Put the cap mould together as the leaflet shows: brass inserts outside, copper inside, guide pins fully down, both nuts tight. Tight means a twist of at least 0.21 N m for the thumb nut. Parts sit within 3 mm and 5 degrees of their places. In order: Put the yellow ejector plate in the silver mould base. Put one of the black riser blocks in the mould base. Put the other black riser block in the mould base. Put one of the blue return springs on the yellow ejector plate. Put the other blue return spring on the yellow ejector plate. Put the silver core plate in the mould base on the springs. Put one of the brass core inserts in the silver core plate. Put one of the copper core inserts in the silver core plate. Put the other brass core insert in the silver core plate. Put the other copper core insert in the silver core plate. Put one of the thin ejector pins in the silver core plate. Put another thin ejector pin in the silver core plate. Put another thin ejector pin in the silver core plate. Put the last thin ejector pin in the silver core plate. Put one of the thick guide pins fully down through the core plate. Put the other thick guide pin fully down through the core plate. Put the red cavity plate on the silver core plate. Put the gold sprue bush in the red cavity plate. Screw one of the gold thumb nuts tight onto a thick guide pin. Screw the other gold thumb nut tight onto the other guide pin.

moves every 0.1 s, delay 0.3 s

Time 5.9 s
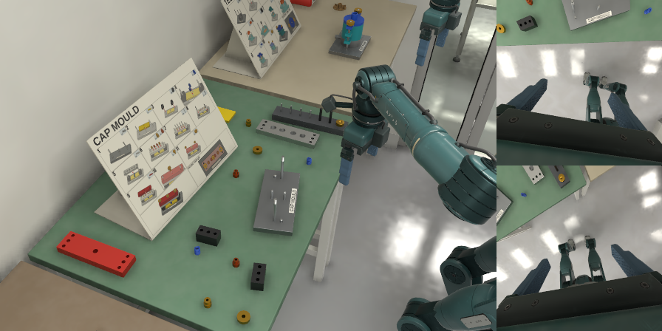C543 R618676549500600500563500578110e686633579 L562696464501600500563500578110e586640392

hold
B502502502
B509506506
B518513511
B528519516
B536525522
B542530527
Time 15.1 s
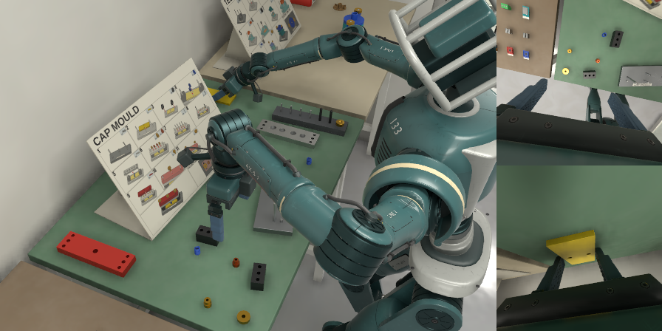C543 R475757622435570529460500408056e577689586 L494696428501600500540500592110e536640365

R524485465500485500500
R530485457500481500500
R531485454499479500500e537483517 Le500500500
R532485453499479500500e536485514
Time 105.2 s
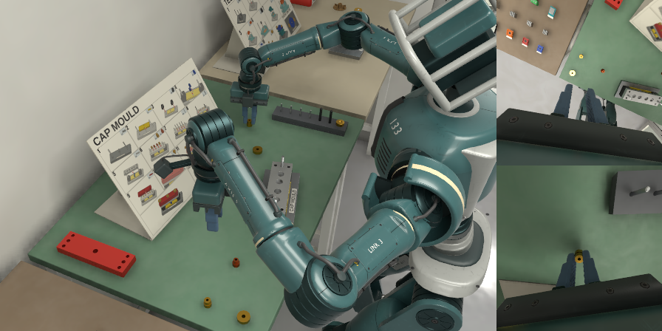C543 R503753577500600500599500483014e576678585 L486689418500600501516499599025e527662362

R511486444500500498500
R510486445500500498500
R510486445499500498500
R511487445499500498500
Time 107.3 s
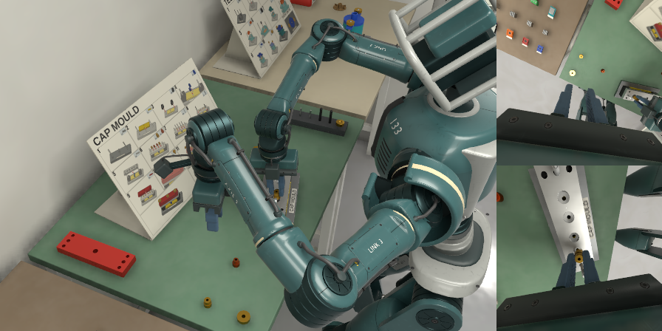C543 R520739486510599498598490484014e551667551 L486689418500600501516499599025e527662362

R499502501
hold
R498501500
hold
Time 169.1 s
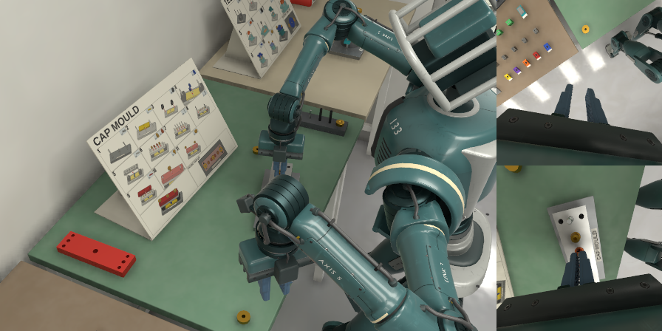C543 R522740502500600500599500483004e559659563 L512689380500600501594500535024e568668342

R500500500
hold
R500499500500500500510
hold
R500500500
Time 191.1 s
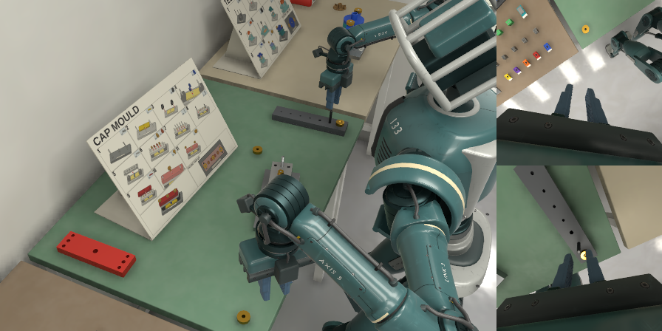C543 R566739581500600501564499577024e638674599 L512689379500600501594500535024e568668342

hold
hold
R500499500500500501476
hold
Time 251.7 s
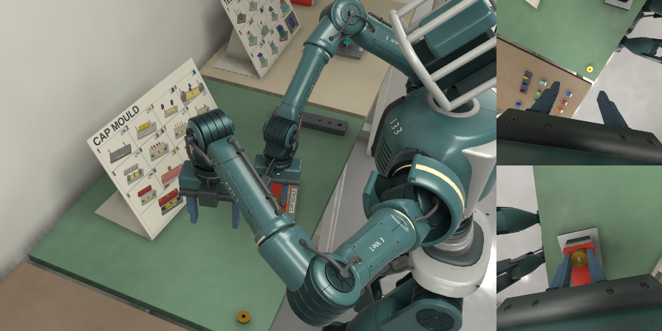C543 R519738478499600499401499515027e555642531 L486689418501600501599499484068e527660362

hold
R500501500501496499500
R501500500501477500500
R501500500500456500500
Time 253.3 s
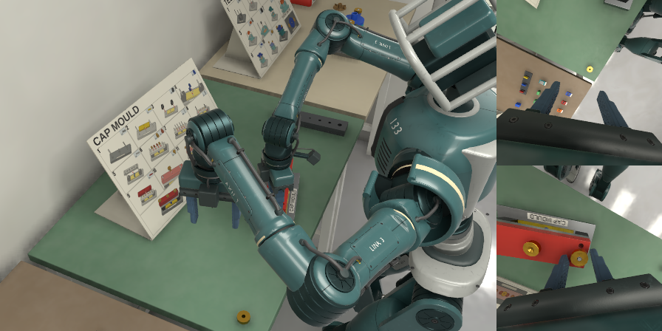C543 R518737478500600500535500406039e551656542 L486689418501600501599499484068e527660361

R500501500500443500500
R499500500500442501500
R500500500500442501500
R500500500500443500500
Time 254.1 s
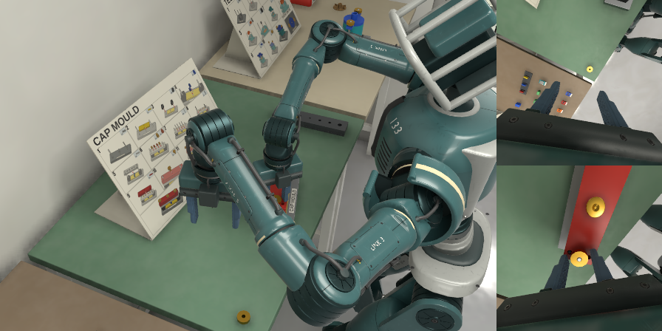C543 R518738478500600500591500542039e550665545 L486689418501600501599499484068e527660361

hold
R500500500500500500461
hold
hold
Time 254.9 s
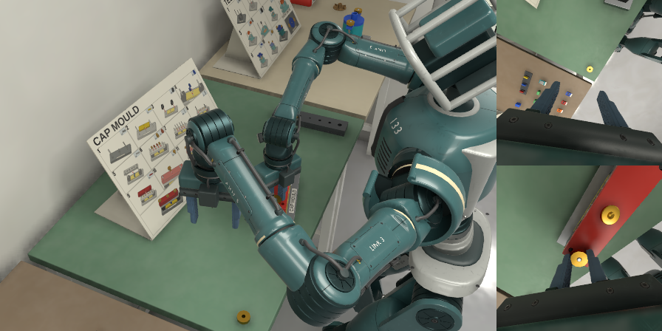C543 R518738478500600500580501560028e550666546 L486689418501600501599499484068e527660361

R500500500500521500500e501493498
R500500500500540500500
R500500500500550500500
R500500500500552500500
R500500500500553499500
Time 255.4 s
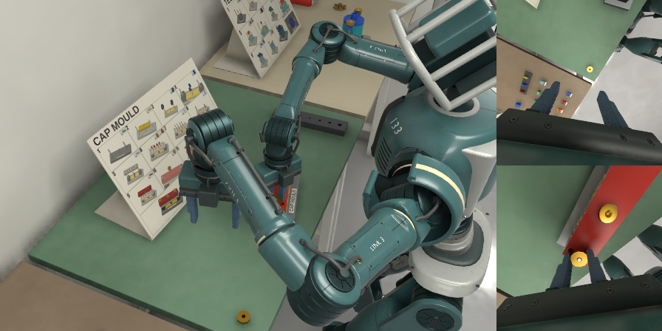C543 R518738478499600500586501550027e550665545 L486689418501600501599499484068e527660361

R500500500500553499500
R500500500500553499500
R499500500500553499500e502489495
R499500500500553499500
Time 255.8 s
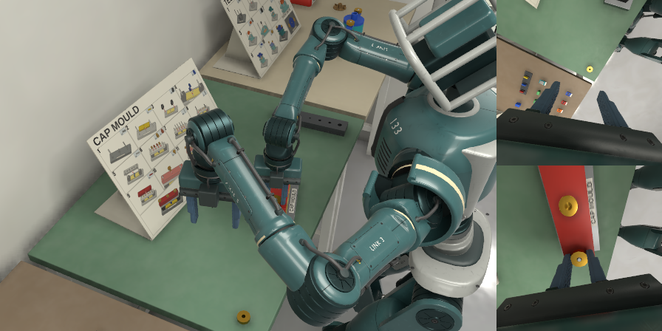C543 R519738478499600500598501480027e550662544 L486689418501600501599499484068e527660362

R499500500499552500500
R499500500499552500500
R499500500500553500500
R499500500500553500500
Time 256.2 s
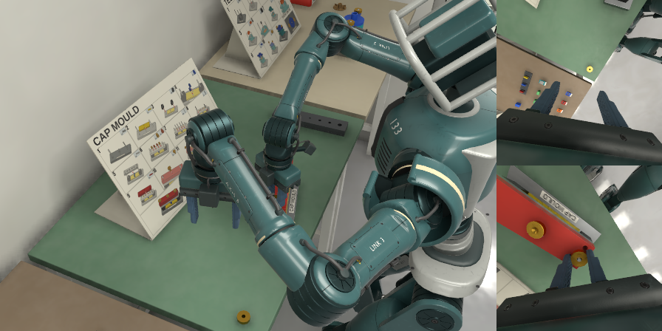C543 R519738478500600500557500418027e551658542 L486689418501600501599499484068e527660362

R499500500500553500500
R499500500499553499500
R499500500499552499500e504486492
R499500500500552500500
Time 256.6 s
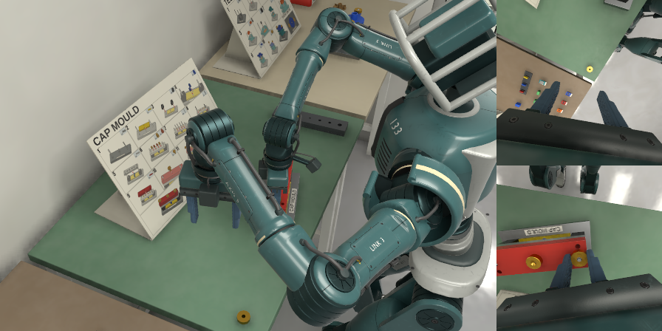C543 R519738478500600500486500401027e551654540 L486689418501600501599499484068e527660362

R499500501500549500500
R499500501500532500500
R499500501500513500500
hold
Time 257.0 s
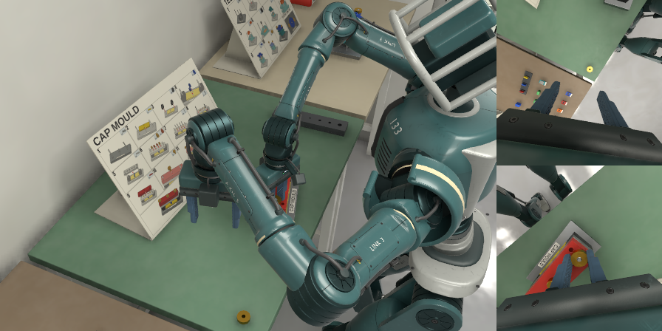C543 R519738478500600499422499437027e553648536 L486689418501600501599499484068e527660362

hold
R499500501500514500500
R499500501500525500500
R499500501500521500500
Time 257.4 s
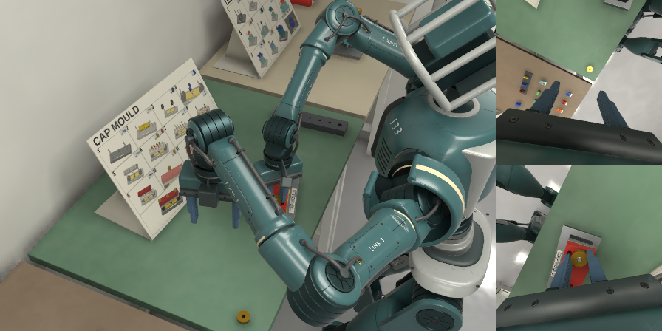C543 R519738478500600499408499462027e553646535 L486689418501600501599499484068e527660362

hold
hold
hold
R499500501500501500512
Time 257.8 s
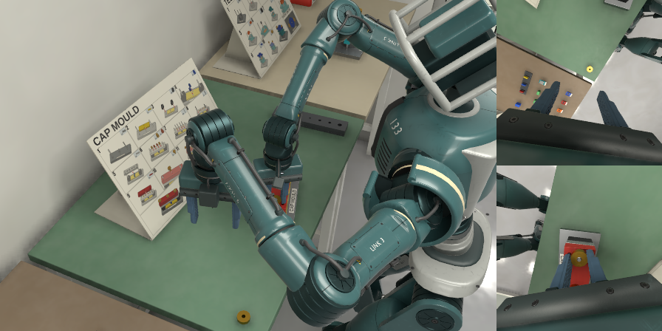C543 R519738478500600499401499483027e554645534 L486689418501600501599499484068e527660362

hold
hold
R501500499
hold
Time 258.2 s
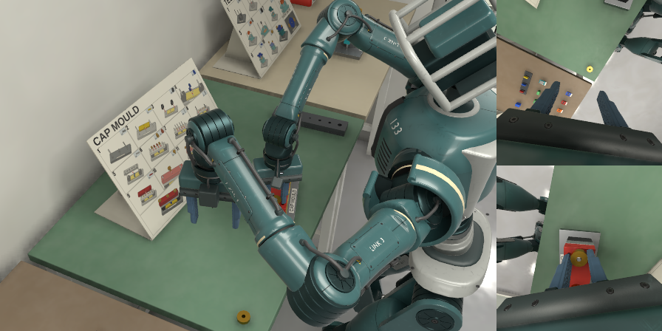C543 R518738478499600499401499485033e554645534 L486689418501600501599499484068e527660362

hold
R500500500
hold
hold
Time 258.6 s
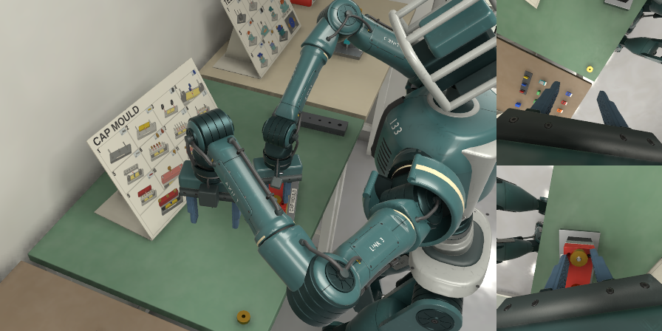C543 R518738478499600499401499485039e554645534 L486689418501600501599499484068e527660362

R502488505 L504518498500500500480
R504477511 L507536496
R508473523 L510549494
R514477535 L511551494
R517480545 L512553494
R519480549 L512554493
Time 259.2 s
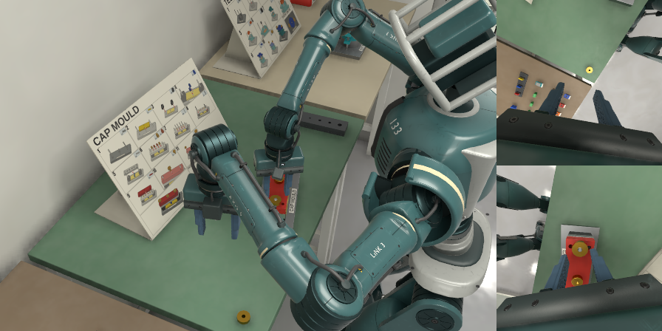C543 R520732481499600499401499485039e556642536 L488698417501600501599499484048e529664359

R519481549 L512553493
R519481549 L512554494
R519481550 L512554494
R519481550 L511553494
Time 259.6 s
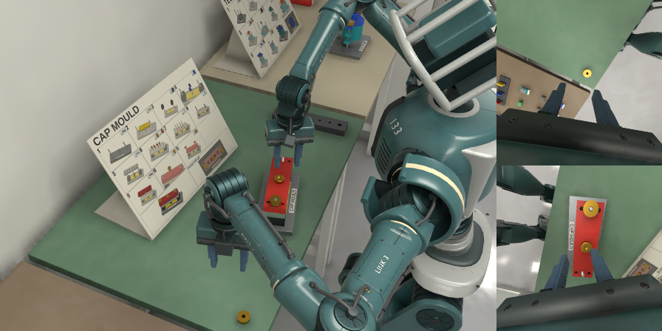C543 R527723500499600499401499485039e566634552 L493720415501600501599499484048e534674354

R519480550 L510549494
R519481550 L509542495
R519481550 L506525497
R519481550
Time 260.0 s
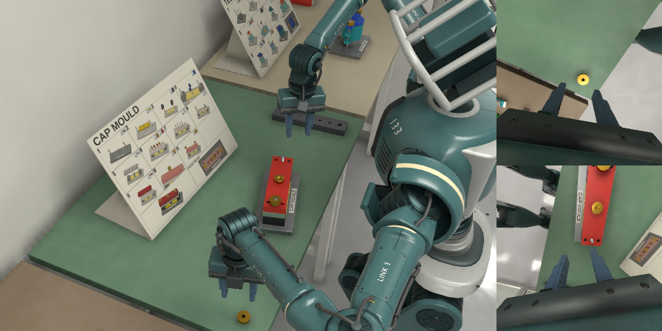C543 R535715520499600499401499485039e582631569 L498743412501600501599499484048e539680350

R519480550e543518530
R518481550e541522527 L500499500
R518481551e539526524
R518481551e537527520
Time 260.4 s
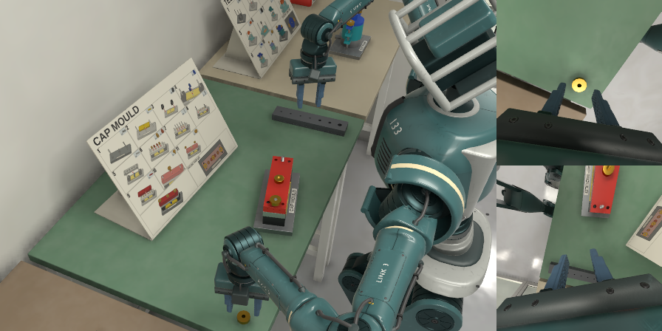C543 R543707541499600499401499485039e601634582 L500752411501600502599499484048e541681350

R518481550
R518481551502501499500
R518480551
R518480551
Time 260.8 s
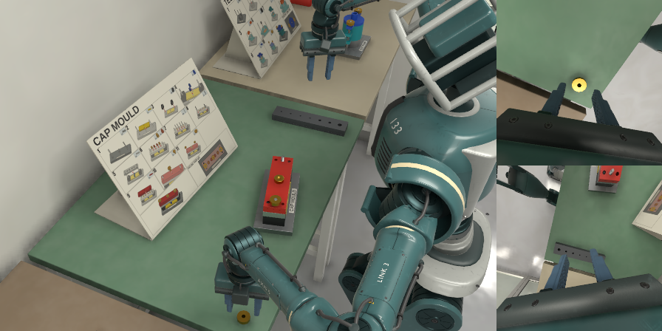C543 R551699561499600499401499485039e618644593 L500751411501600502599499484048e541681350

R517481549
R516483545
R510488529
R504495511
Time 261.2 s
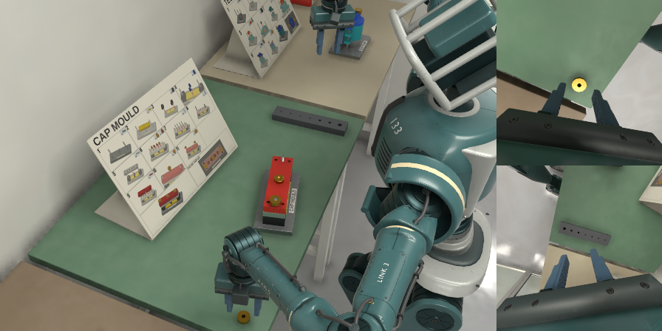C543 R559691582500600500401499486039e630652596 L500751411501600502599499484048e541681350

hold
hold
L500509500499500501500
L500518500
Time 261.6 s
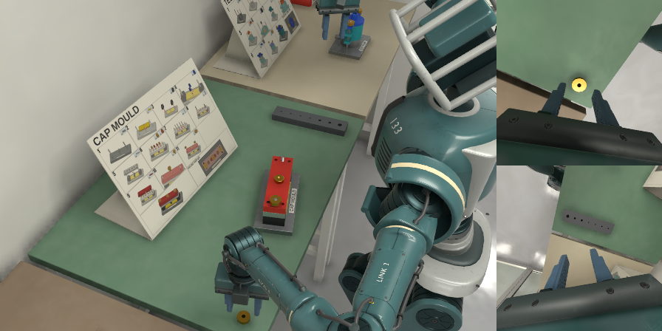C543 R562687591500600500401500486039e634656596 L500751411501600502599499484048e541681350

L500521500
L500518500
L500511500
hold
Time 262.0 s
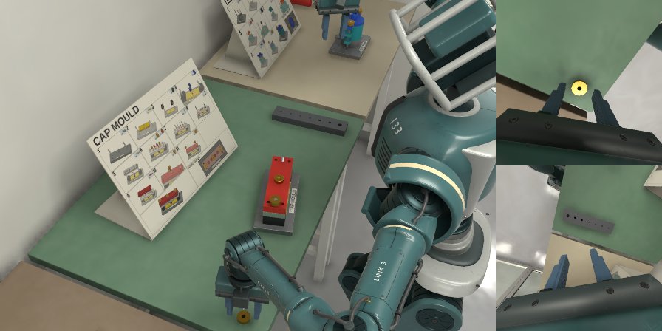C543 R562687591500600500401500486039e634655596 L500756411500600501599500484048e540680350

hold
L500500500500500500460
L500500500500500500460
L500500500500500500460
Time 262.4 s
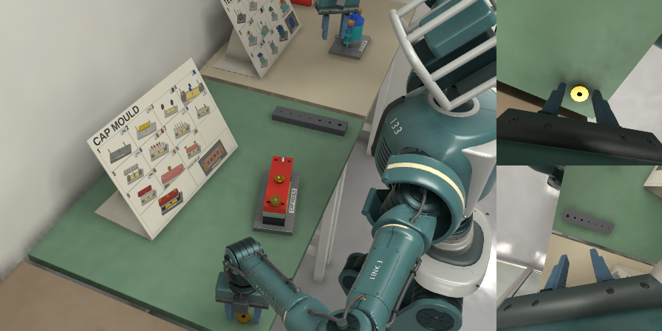C543 R562687591500600500401500486039e634655596 L500760411500600501599500484048e538680351

L500500500500500500466
hold
hold
hold
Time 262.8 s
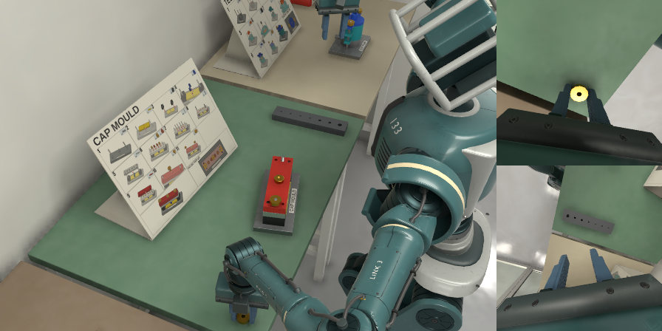C543 R562687591500600500401500486039e634655596 L500760411500600501599500484029e538680351

hold
L501495505500497500500
L502490513500492501500
L505484527499484501500
L508482538499476500500
L510479547500471500500
L511479549501469500500
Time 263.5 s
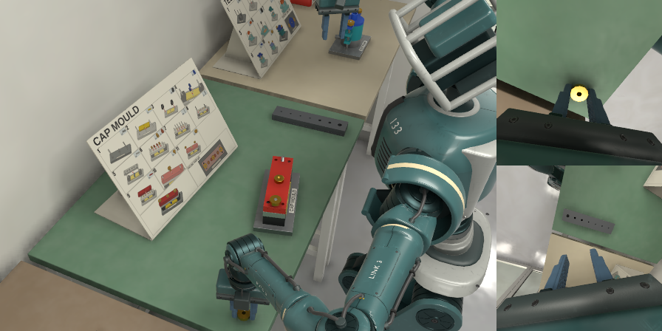C543 R562687591500600500401500486039e634655596 L501758413500600501599500489028e537680352

L512479550501469500500
L512479550500468500500
L512478551500468500500
L512478551501468500500e471483544
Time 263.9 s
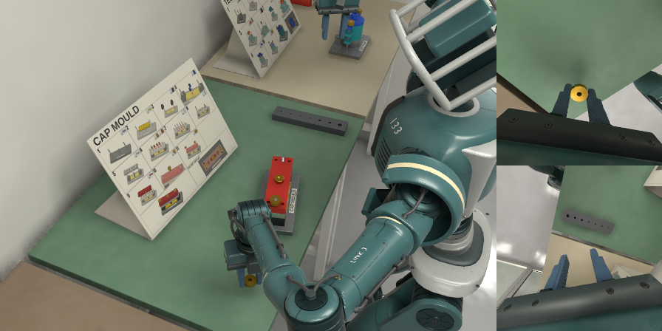C543 R562687591500600500401500486039e634655596 L505750431500600499596500527028e524676361

Re502497499 L513479551501467500500e475482547
L513479550501467499500e479482548
L513481551501466499500
L512485551501466500500
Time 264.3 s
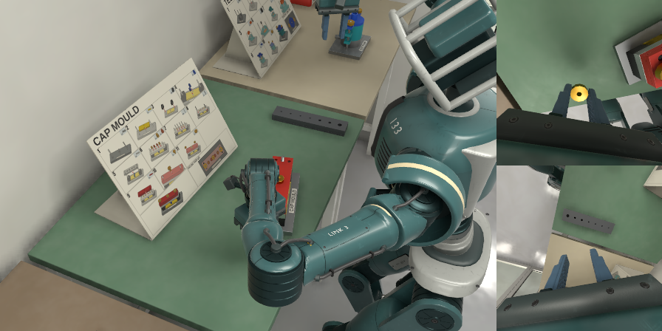C543 R562687591500600500401500486039e634655596 L510741451501600498575501566028e510670379

L512490553501467500500
L513494554501468500500
L513497554501468500500e497492555
L512498554501467500500e501493554
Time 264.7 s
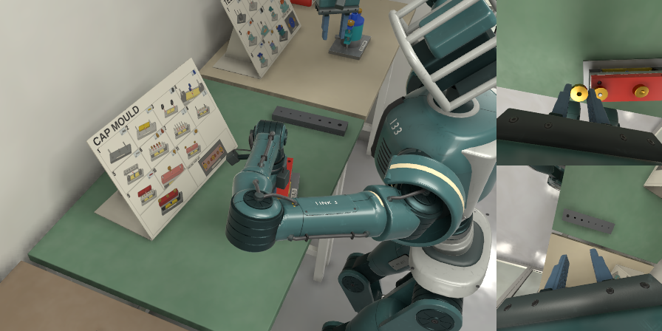C543 R562687591500600500401500486039e634655596 L515733472502600499535501594028e502663401

L512498554501466500500e505495554
L512499553501466500500e508498551
L511499547501469500500e511497546
L509500538500473500500e511499537
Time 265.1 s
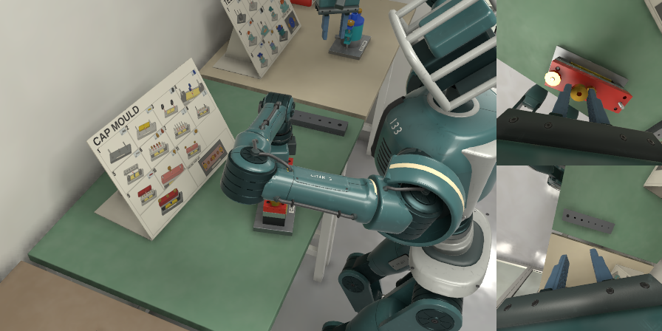C543 R562687591500600500401500486039e634654596 L520731494502600499490501599028e501660424

L506503526500482500500
L503506514501492501500
L500505505501498501500
hold
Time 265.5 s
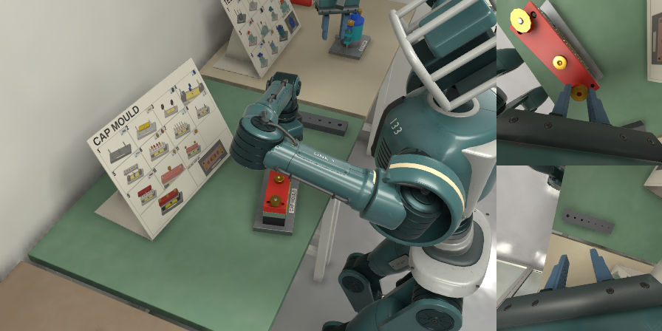C543 R562687592500600500401500486039e634655596 L525731514503600500448502585028e505659444

hold
L500500500
hold
L500504500
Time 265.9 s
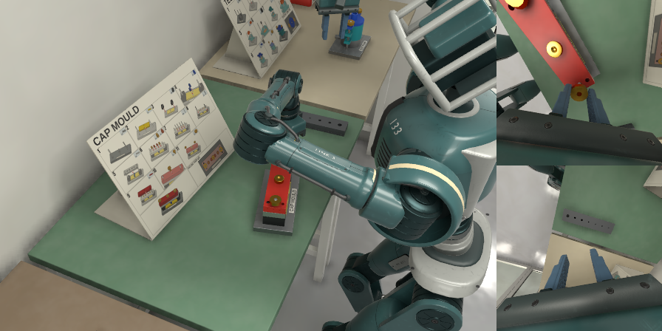C543 R562687592500600500401500486039e634655596 L526733518502600501442501581028e506660447

L500508500
L500509500
L500506500
L500503500
hold
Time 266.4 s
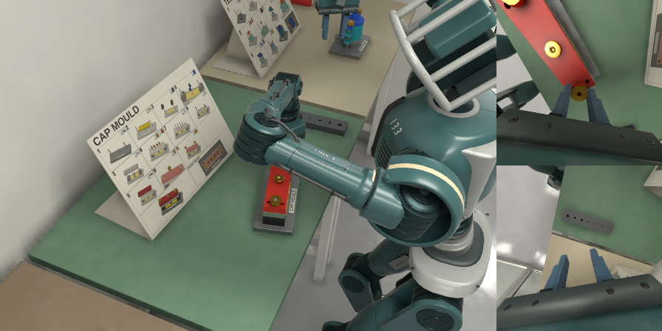C543 R562687591500600500401500486039e634655596 L526735518502600501442501581028e506661447

hold
L500504500
L500506500
L500505500
hold
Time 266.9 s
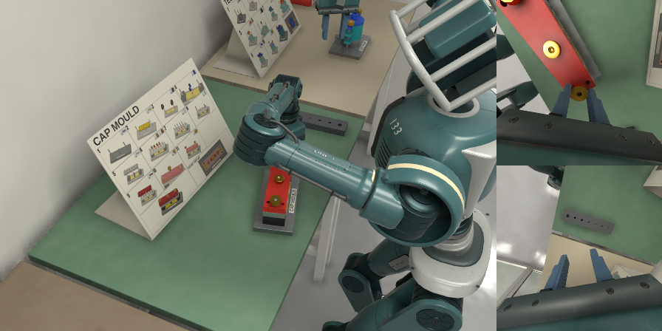C543 R562687591500600500401500486039e634655596 L526736518502600501442501581028e506662448

hold
L500501500500521500500
L500502500500543500500
L500502500500553500500e498507499
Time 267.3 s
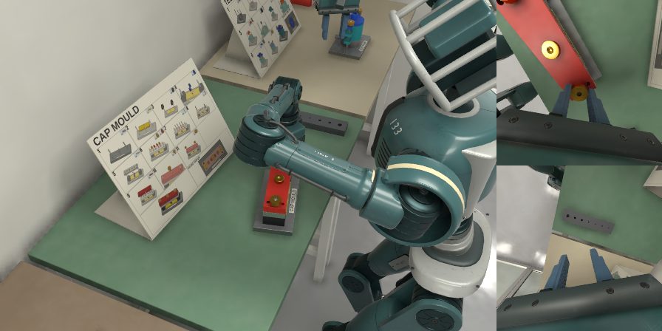C543 R562687591500600500401500486039e634655596 L526738518502600500442501581028e506663448

L500502500500554500500
L500502500500555500500
L500502500501556500500e498507498
L500502500501555500500
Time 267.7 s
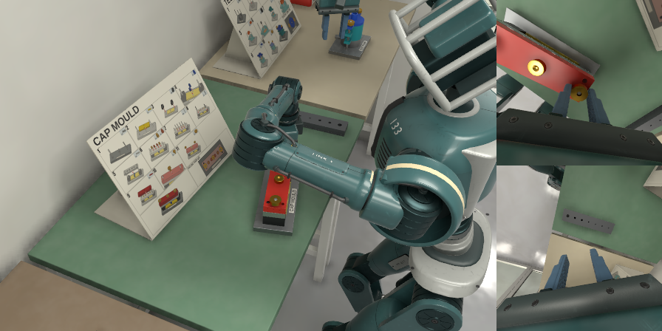C543 R562687591500600500401500486039e634655596 L526738518502600500495500600028e506665448

L500502500500555500500
L500502500500555500500e499504499
L500502500500555500500
L499502500500555500500
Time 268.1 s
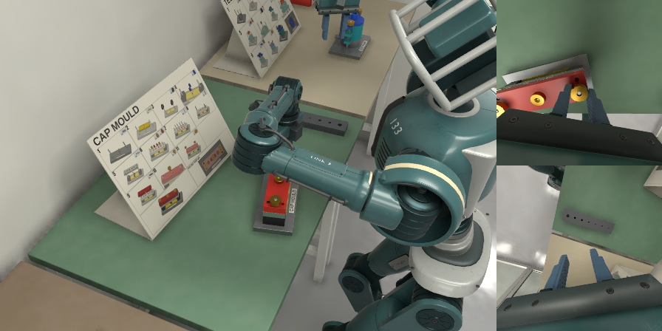C543 R562687591500600500401500486039e634655596 L526738518502600500567499575028e505668447

L499502500500555500500
L499502500501555500500e499504499
L499502500501555500500
L499502500500555500500
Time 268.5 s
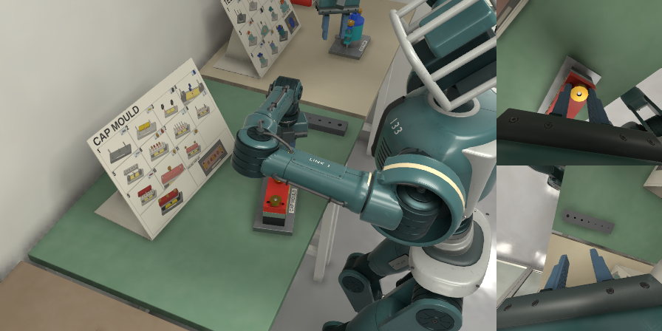C543 R562687591500600500401500486039e634654596 L526738518502600500600498506028e505670447

L499502500500556501500
L499502500501555501500e499504498
L499502500501554500500
L499502500500554500500
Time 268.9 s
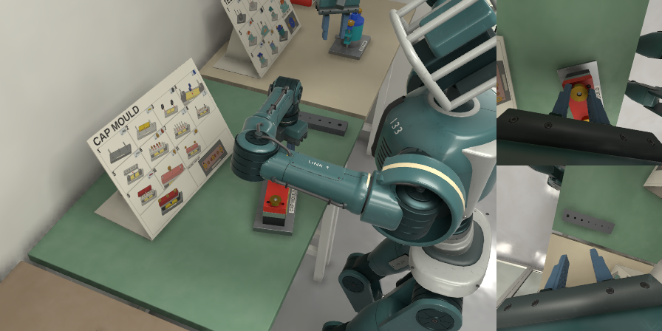C543 R562687591500600500401500486039e634654596 L526738518502600500575499434028e504672447

L499502500500555500500e500503501
L499502500501555501500
L499502500501555501500
L499502500500555500500e500502500
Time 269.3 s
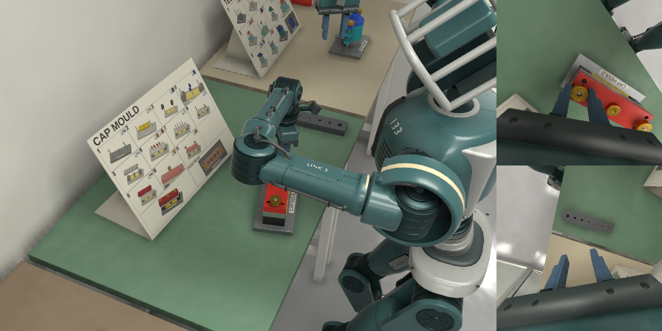C543 R562687591500600500401500486039e634655596 L526738518502600500507500400028e504674447

L500501500500555500500
L500501499500555500500
L500501499500555500500
L500501499500554500500e500501500
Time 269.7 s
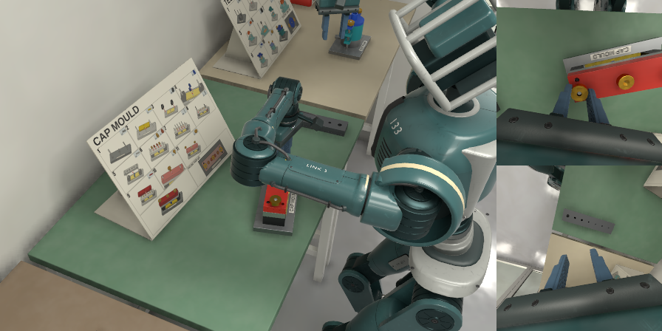C543 R562687591500600500401500486039e634655596 L526738518502600501435502424027e504674446

R500500500 L500501499500552500500
L500501499500534500500
hold
hold
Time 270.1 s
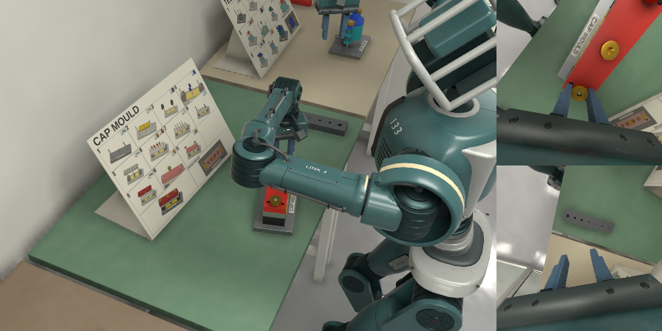C543 R562687592500600500401500486039e634655596 L526738518502600500400502491027e504676446

hold
L499501499500500500512
hold
hold
